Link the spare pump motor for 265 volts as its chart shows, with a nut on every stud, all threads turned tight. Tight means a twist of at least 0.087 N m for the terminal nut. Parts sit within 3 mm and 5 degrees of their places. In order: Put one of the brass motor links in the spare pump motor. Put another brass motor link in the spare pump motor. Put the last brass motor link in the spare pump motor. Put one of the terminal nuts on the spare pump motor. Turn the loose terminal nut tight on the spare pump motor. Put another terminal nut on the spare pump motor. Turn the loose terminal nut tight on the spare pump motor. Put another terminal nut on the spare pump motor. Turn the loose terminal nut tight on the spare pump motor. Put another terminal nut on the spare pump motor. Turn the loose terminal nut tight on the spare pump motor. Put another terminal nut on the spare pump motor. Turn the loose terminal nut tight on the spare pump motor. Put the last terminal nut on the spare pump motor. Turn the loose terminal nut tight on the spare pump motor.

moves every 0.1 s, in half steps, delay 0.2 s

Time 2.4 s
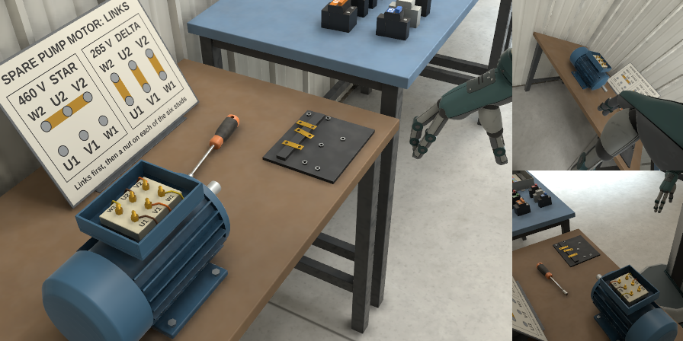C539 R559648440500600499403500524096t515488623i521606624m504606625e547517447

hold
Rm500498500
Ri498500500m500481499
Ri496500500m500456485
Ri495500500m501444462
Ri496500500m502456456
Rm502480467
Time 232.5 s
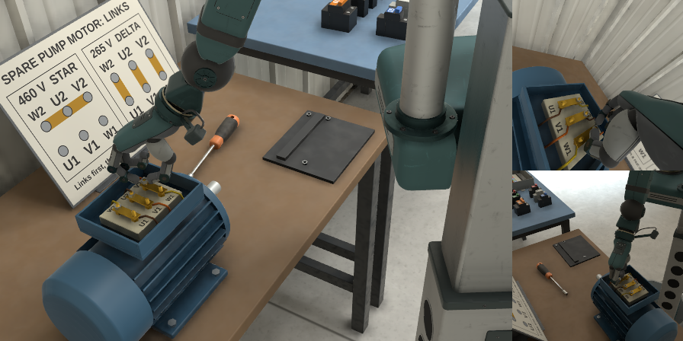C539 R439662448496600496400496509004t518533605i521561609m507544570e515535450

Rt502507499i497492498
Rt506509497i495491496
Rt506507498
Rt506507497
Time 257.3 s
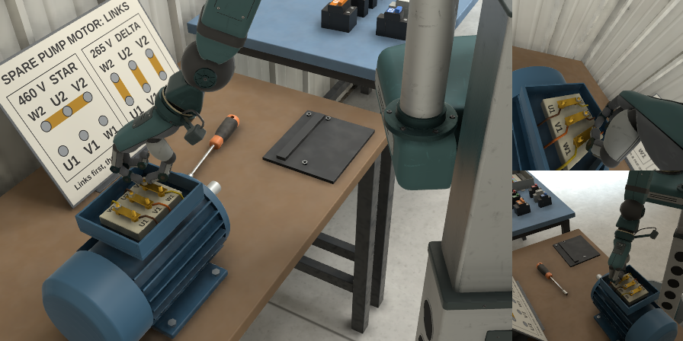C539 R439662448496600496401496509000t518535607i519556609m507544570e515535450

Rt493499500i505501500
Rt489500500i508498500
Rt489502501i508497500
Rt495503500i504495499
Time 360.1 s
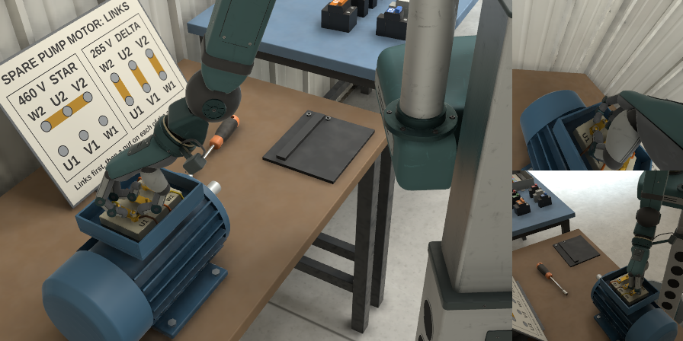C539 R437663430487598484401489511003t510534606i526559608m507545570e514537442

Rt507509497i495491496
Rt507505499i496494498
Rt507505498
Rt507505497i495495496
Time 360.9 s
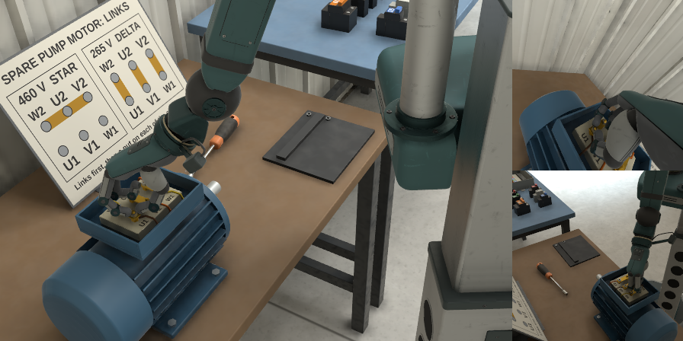C539 R437663430487598484401489512000t512537607i522555609m507545570e514537442

Rt506508496
hold
Rt502499500i499502500
Rt502498499i499505500
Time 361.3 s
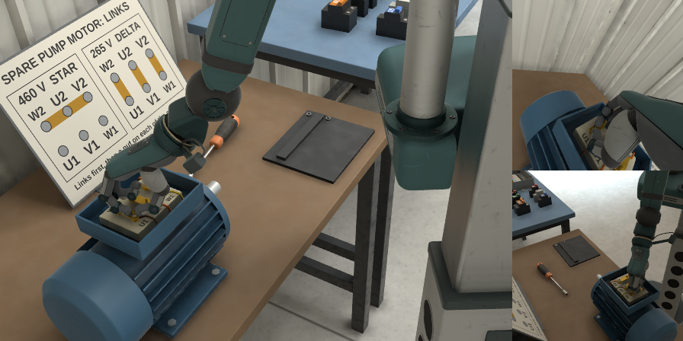C539 R437662430487598484401489512000t516536606i519556608m507545570e514537442

Rt501497499
Rt497498500i503504500
Rt492500500i507500500
Rt489502501i510497500
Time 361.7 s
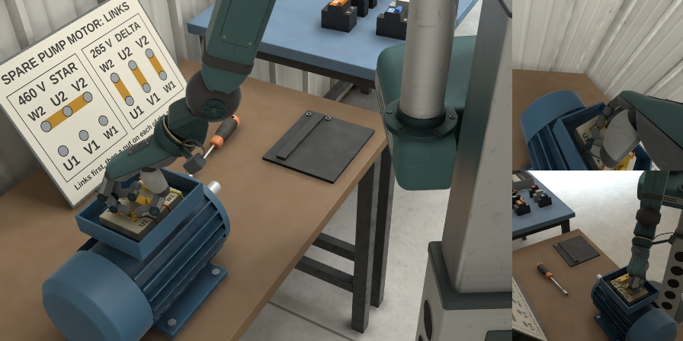C539 R437663430487598484401489511003t519534605i518560608m507545570e514537442

R500500500t491503500i507495500
Rt497504499i502494499
Rt503507498i497492497
Rt507509497i495491496
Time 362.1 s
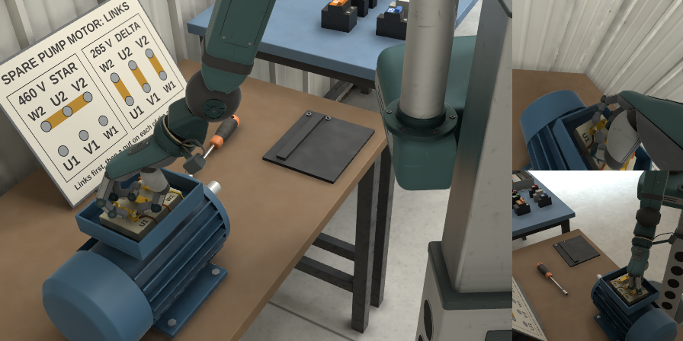C539 R437663430487598484401489511002t508535606i527558608m507545570e514537442

Rt507506499
hold
Ri496495497
Rt507505497
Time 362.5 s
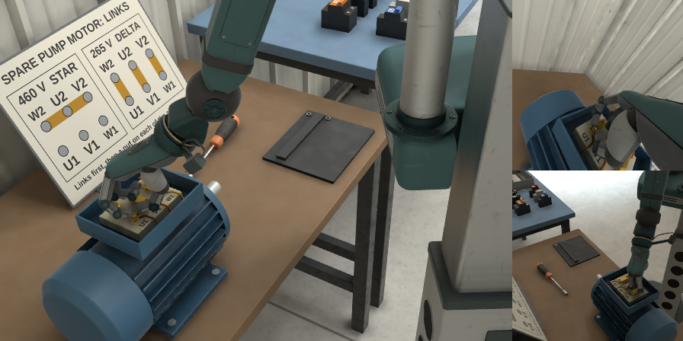C539 R437663430487598484401489512000t509539606i526553607m507545570e514537442

hold
Ri496494496
Rt507507496i497495496
hold
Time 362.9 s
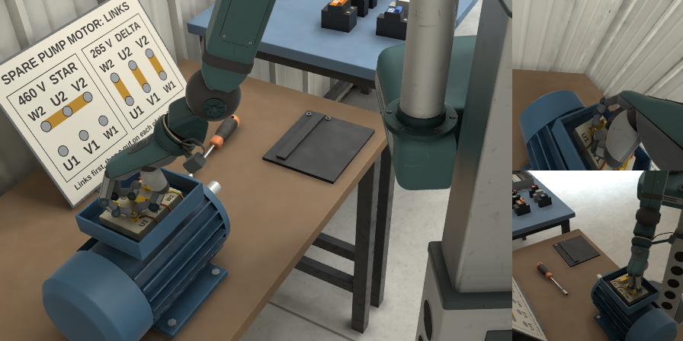C539 R437663430487598484401489512000t511537607i524554608m507545570e514537442

Ri498494496
Rt500499499i499501499
Rt499498499i501504499
Ri502505499
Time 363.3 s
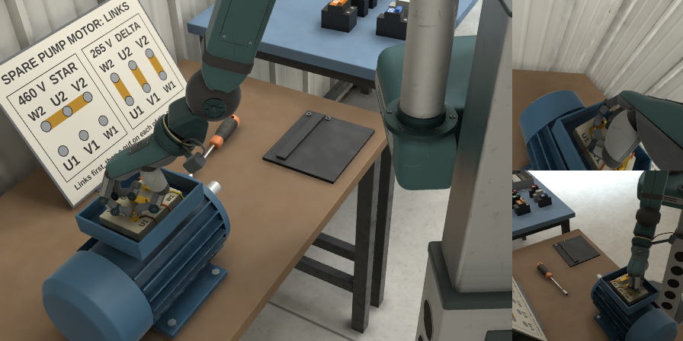C539 R437663430487598484401489512000t515536606i522555608m507545570e514537442

Rt498498500i503504500
Rt496499500i504501500
Rt494500500i505498500
Rt494502501i504497501
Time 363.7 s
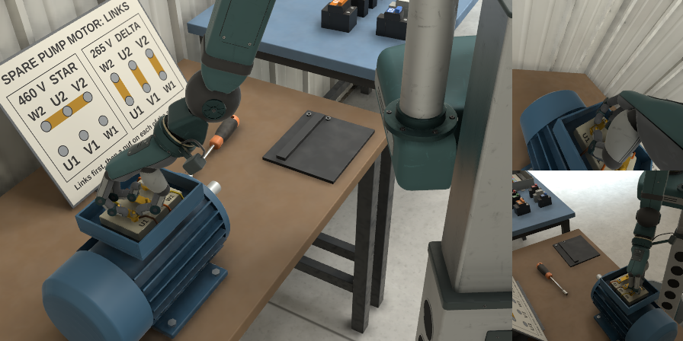C539 R437663430487598484401489511003t514535605i523560607m507545570e514537442

Rt497503500i501496500
Rt502506499i498494499
Rt506508498i495491497
Rt507509498i495491497
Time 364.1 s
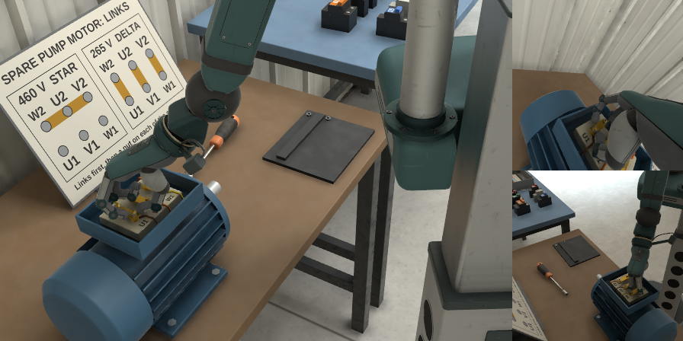C539 R437663430487598484401489512001t507536606i528557608m507545570e514537442

Rt506505498i496494497
Rt507505498
hold
Ri497494496
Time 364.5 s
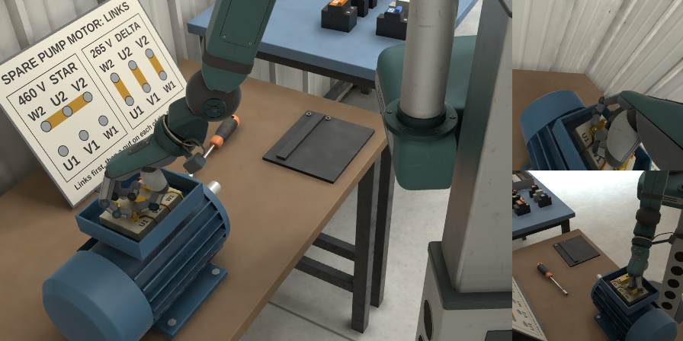C539 R437663430487598484401489512000t509538606i525553609m507545570e514537442

hold
Ri498494496
hold
hold
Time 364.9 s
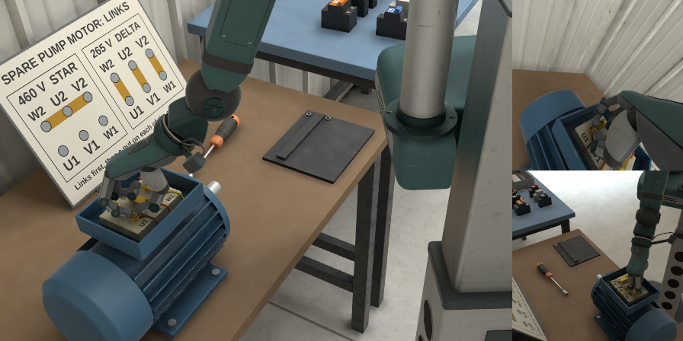C539 R437663430487598484401489512000t512537607i524554609m507545570e514537442

hold
Rt501506497i498496497
Rt498501498i501501499
Rt496498499i503504500
Rt498498499i502505500
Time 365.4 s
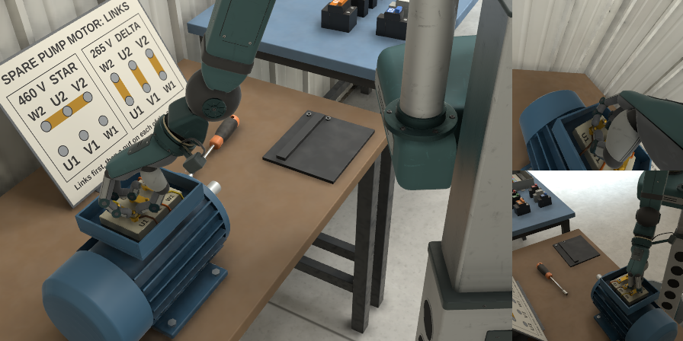C539 R437663430487598484401489512000t512537607i525554608m507545570e514537442

Rt502497500i499505500
Rt506497500i494504500
Rt508498500i492503500
Rt499500500i501500500
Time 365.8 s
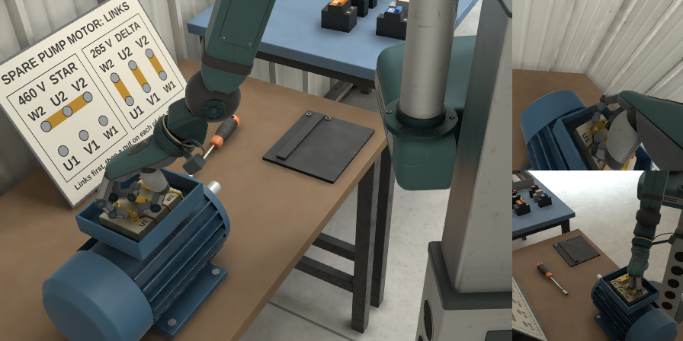C539 R437663430487598484401489511002t510535606i526559608m507545570e514537442

Rt500499500i500501500m500499502
Rt502498501i497502500m500499504
Ri495502500
Rt504504501i497495500
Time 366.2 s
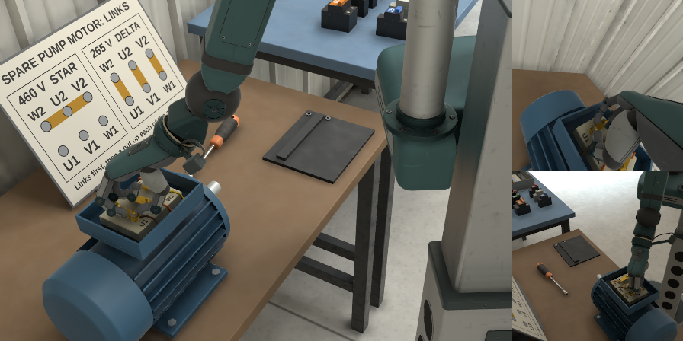C539 R437663430487598484401489512004t513534606i523561608m507544571e514537442

Ri499495500
Ri500495500
Rt500498500i500495500
Ri500499499
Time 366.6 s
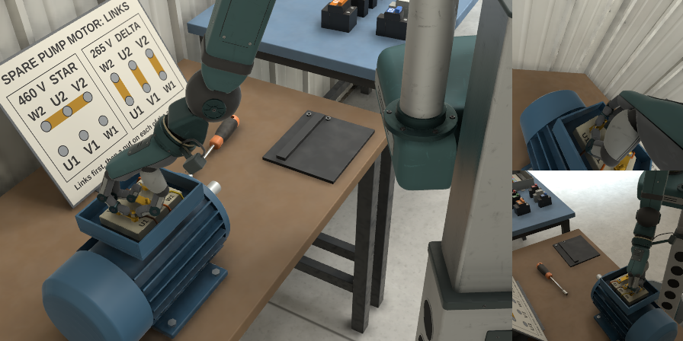C539 R437663430487598484401489512001t518535607i519558608m507544574e514537442

Rt500501498i500497498m500500499
Rt501503498m500500497
Ri501497498
Rt501504498i501496498m500500497
Ri501495498m500500497
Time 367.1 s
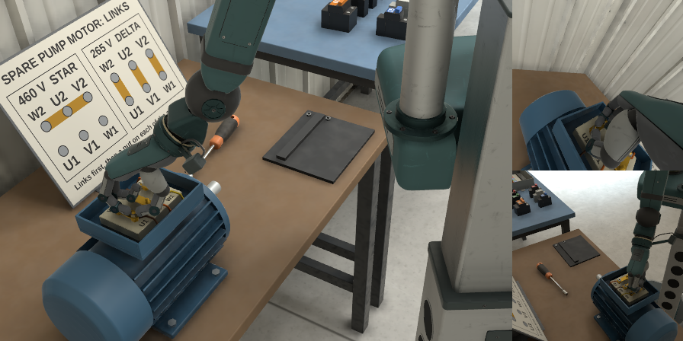C539 R437663430487598484401489512001t518534606i519556608m507544572e514537442

Rt500505498m500500497
Ri501494497m500500497
Rt500506497i501493496m500500497
Rt500507497i501492496m500500497
hold
Rt501508496i502491495m500501498
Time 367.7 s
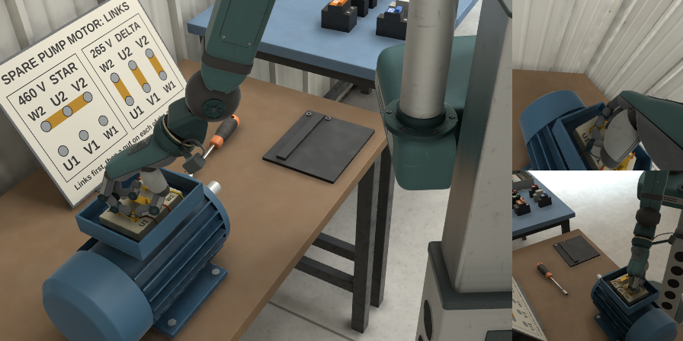C539 R437663430487598484401489512001t518535606i519556608m507544568e514537442

hold
Rm500501498
hold
hold
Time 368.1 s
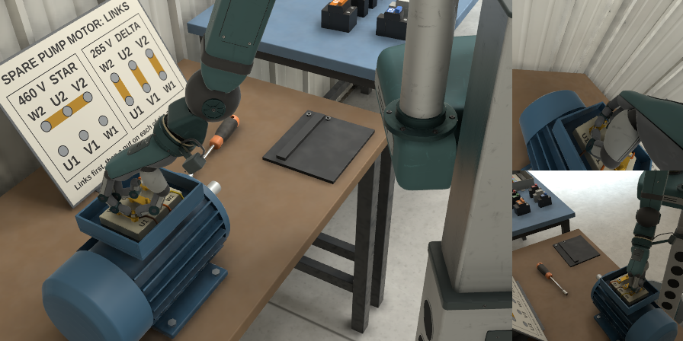C539 R437663430487598484401489512001t517535606i519556608m507545565e514537442

Rt501505498i501496498m500500502
Rt500498500i500504500m500500503
Rt499498500i501505500m500500504
Rt496498500i504504500
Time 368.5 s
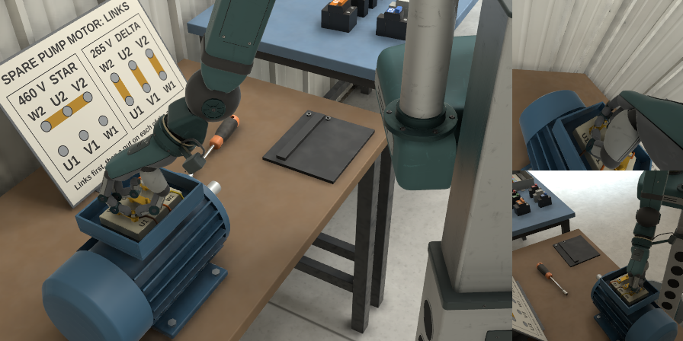C539 R437663430487598484401489512001t517535606i520556608m507545564e514537442

Rt493500500i507500500m500500503
Rt491501500i508497500
Rt493502500i504496500
Rt499505499i500494499m500500501
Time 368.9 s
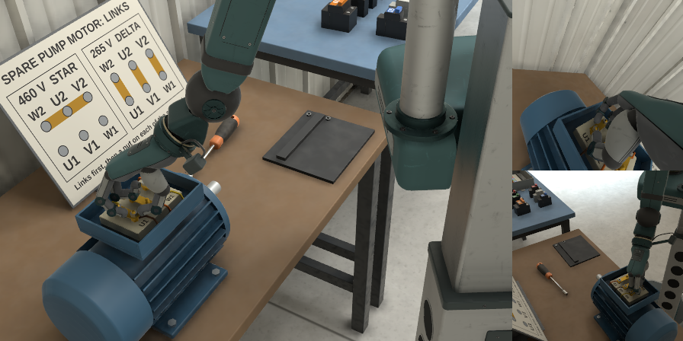C539 R437663430487598484401489511004t513533606i525560608m507545568e514537442

Rt505509498i495491497m500500501
Rt508511496i494489495
Rt509508497m500500501
hold
